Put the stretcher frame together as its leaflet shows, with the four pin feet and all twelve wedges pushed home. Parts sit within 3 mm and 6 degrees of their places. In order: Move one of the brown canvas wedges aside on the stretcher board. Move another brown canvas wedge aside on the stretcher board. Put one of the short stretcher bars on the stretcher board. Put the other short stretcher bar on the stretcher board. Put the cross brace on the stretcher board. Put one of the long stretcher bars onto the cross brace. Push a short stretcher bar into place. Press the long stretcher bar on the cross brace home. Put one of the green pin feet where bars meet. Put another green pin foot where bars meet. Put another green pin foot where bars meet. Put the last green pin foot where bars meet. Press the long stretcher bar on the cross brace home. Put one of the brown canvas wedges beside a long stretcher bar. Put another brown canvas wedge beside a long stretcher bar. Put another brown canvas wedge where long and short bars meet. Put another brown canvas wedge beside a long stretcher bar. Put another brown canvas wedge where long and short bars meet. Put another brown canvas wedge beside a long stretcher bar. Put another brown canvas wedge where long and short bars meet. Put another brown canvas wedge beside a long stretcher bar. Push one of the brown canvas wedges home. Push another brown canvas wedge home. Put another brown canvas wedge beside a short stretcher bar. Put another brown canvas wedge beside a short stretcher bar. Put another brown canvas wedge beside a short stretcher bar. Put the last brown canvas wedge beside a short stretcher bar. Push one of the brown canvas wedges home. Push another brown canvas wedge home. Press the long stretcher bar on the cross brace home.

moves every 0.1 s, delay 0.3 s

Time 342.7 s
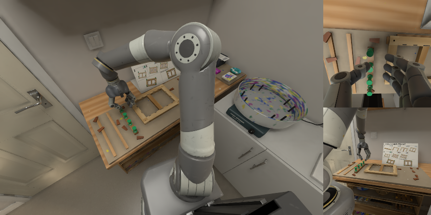C551 R443647370505600503580495560036t500469676i530529678m500528678r470528678e521542325

R498501500
hold
hold
hold
R501505500
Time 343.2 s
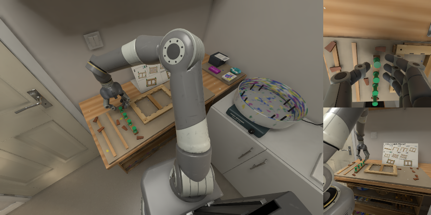C551 R435651372505600504580494559036t500469676i530529678m500528678r470528678e515546330

R501510499
R501516499
R501518500
R500514500
R500507500
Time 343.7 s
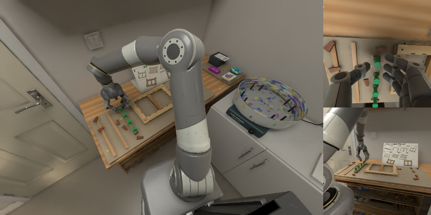C551 R436653372504600504580494560036t500469676i530529678m500528678r470528678e515546331

R500503500
hold
hold
Rt500505500i500497500m500496500r500496500
Ri500496500m500495500r500495500
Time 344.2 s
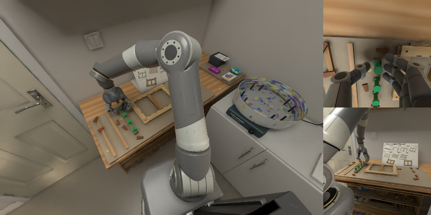C551 R436660372504600504580494559036t500469676i530529678m500528678r470528678e514548333

Rt500506500i500496500r500495500
Rt500505500i500496500m500495500r500495500
Rt500505500i500496500m500495500r500495500
Rt500505500i500496500m500495500r500495500
Rt500505500i500496500m500495500r500495500
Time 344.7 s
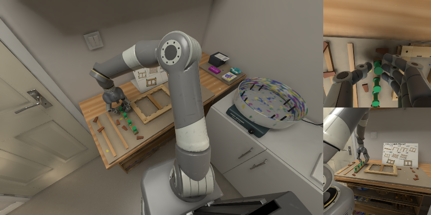C551 R436660372504600504580494560026t500475676i530525678m500524678r470524678e514548333

Rt500505500i500496500m500495500r500495500
Rt500505500i500496500m500495500r500495500
Rt500501500i500496500m500501500r500496500
Ri500496500m500501499
Ri500496500
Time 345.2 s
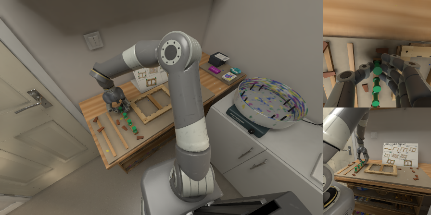C551 R436660372504600504580494560013t500481676i530519678m500517678r470516678e514548333

Rt500503499i500501500m500498499
Rt500506497i500500499m500496499r500498499
Rt500510497i500498499m500494499r500496499
Rt500510496m500493498r500496498
Rt500508497m500492498
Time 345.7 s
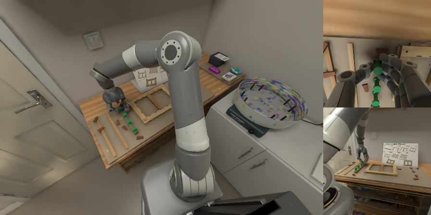C551 R436660372504600504580494560012t500483676i530515677m500519678r470513678e514548333

Rm500490497r500498499
Ri500499500
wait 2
R500498500
R500493500
R501484500
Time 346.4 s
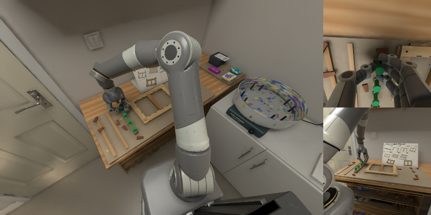C551 R436660372504600504580494560011t500486675i530512677m500519679r470508676e514548333

R502475501e505493493
R505471505e508493492
R511474510e509493492
R521482519e512495495
R530491528500499499500e515498500
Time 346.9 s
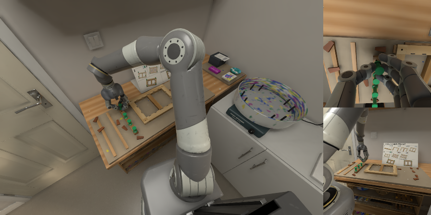C551 R437650373504600504580494560011t500486675i530512677m500519679r470508676e517545330

R536497534e517501504
R537499536e517503505
R538500535e517504506
R538500535
R539500536
